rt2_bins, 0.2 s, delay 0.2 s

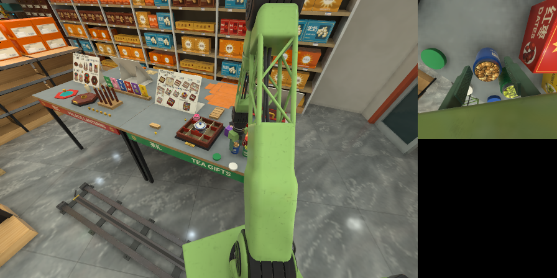R 618 -174 45, 0 0 -100, 37 -93 0, 68. Base. Head -16 43. Camera 19 172 746, 70 -20 -69, -28 -96 0

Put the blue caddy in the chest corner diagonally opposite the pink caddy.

0 128 128 128 128 128 128 146 128 128 128 128 128
